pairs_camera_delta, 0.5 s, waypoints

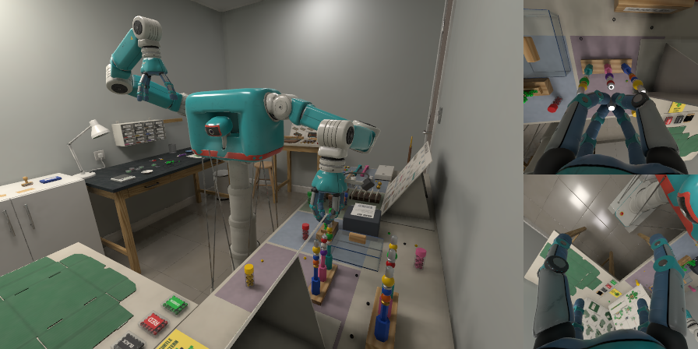R -366 -274 874, 5 95 29, 85 12 -52, 126, tips 0 -73 123, 72 0 123, 0 72 123, -72 0 123. L 164 112 632, -5 97 23, 24 24 -94, 8, tips 0 11 122, 10 0 122, 0 -10 122, -11 0 123. Base. Camera 496, -5 -95 -29

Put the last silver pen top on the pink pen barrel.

R: position x=+1 y=+0 z=+1 | L: position x=-3 y=+10 z=-2 rotation rx=-0.3 ry=+0.0 rz=+0.2 grip=-8 thumb thumb_x=+0 thumb_y=-6 thumb_z=-4 index index_x=-9 index_y=+1 index_z=-5 middle middle_x=+0 middle_y=+8 middle_z=-4 ring ring_x=+9 ring_y=+1 ring_z=-5 | base forward=+0 left=+0 turn_left=+0.0
